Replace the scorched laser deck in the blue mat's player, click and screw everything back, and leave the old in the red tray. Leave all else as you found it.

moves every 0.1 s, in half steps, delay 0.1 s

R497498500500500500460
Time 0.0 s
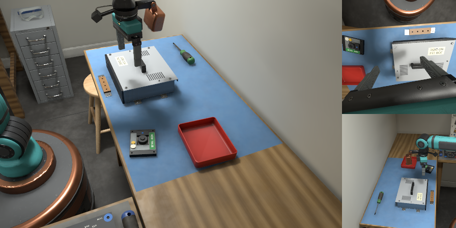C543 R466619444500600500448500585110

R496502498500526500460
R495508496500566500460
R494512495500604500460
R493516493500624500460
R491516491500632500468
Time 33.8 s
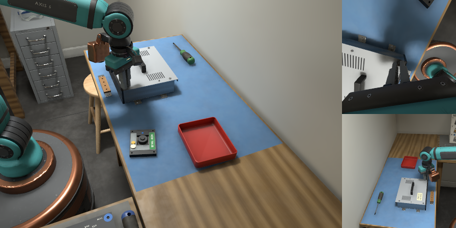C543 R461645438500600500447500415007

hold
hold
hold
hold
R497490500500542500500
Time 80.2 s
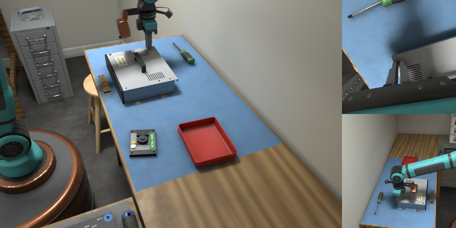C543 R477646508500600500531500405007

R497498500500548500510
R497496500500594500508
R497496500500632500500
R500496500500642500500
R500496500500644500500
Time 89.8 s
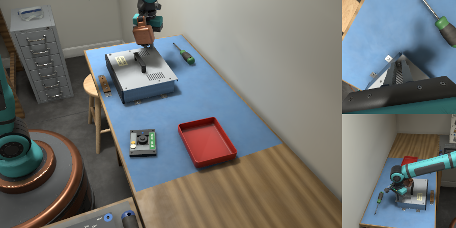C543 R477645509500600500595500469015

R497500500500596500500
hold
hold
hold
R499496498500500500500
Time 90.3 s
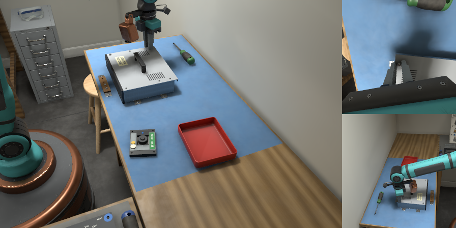C543 R477646509500600500566500425015

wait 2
R499498498500454500485
R497498500500408500500
R497498500500370500500
R497498500500360500500
R497498500500358500500
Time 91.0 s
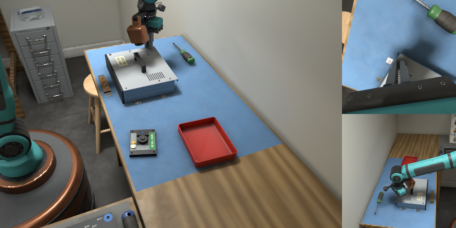C543 R477646509500600500591500458008

R497498500500356500500
R497498500500356500500
R497498500500356500500
R497498500500358500500
R497498500500358500500
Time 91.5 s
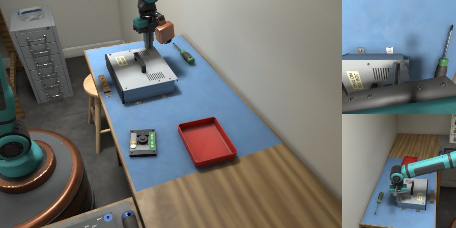C543 R477646508500600500575500566008

R497498500500358500500
R497498500500356500500
R497498500500356500500
R497498500500356500500
R497498500501358502500
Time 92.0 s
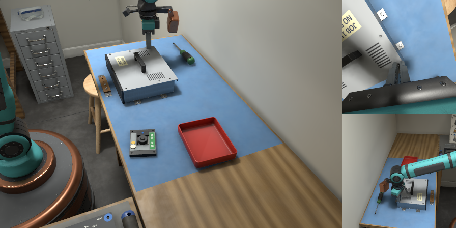C543 R477645508500600499481501598008

R497498500501358502500
R497498500501358502500
R497498500501356502500
R497498500501356502500
R497498500501358502500
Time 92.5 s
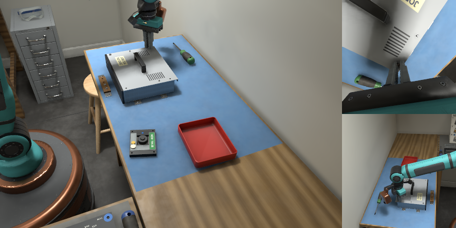C543 R477645508500600500405500533008

R497498500500358500500
R497498500500358500500
R497498500500356500500
R497498500498356501500
R497498500498356501500
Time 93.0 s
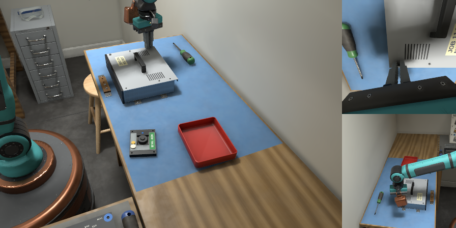C543 R477645508501600500418501443008

R497498500498358501500
R497498500498358501500
R497498500498366501500
R497498500498404501500
R497498500500448500500
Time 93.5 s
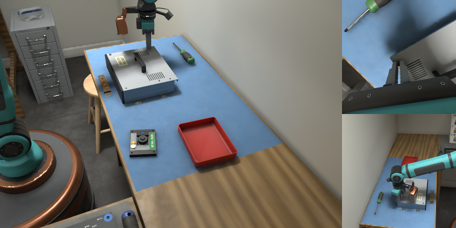C543 R477645508500600500508500400008

hold
hold
hold
hold
R497498500500548500510
R497498500500594500507
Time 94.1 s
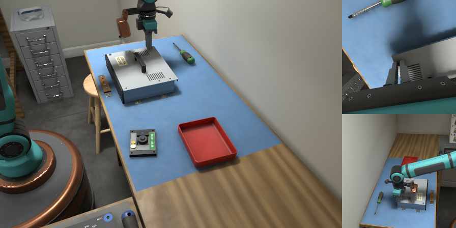C543 R477645508500600500530500405008

R499496498500632500500
R500496500500642500500
R500496500500642500500
R499498498500642500500
R499498498500642500500
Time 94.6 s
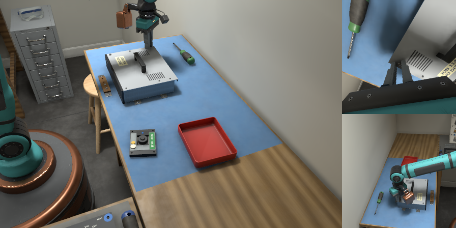C543 R477645509500600499450500413015

R499496498502644499500
R497496500502644499500
R497498500502644499500
R497498500500642500500
R499498498500642500500
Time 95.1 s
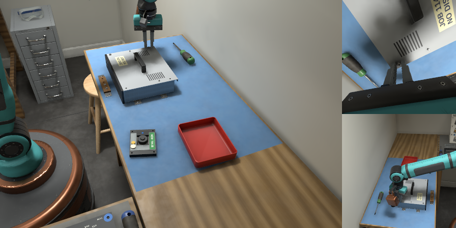C543 R477645509500600500400500500015

R499498498500642500500
R497498500502644499500
R497498500500644500500
R497498500499644498500
R499498498499642498500
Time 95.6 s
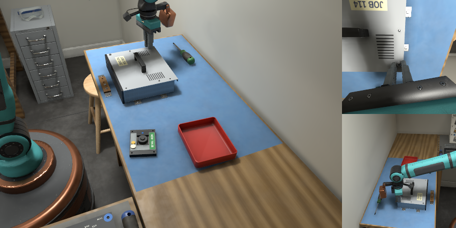C543 R477645508499600500450499587015

R499498498499642498500
R497496500500642500500
R498496501500642500500
R498498501500644500500
R500498500500644500500
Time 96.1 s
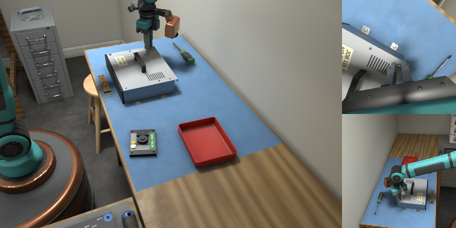C543 R477645508500600500541500591015

R499498498500644500500
R499498498500642500500
R497498500500642500500
R497498500500642500500
R500498500500642500500
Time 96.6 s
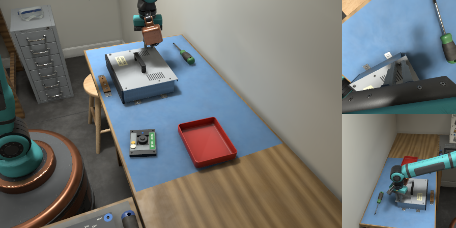C543 R477645508500600500600500500015

R500500500500636500500
R500500500500596500500
R497500500500552500500
hold
hold
